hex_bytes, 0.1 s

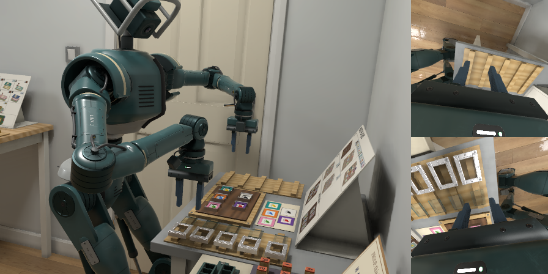R -19 415 1013, 0 100 -1, -96 0 29, 43. L 157 376 1475, 0 100 1, 96 0 -29, 43. Base. Camera 1282, 1 22 98, 100 -6 0

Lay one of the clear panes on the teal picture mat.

7F97F285F7F87F38089BE8008008008008008009B9800800800
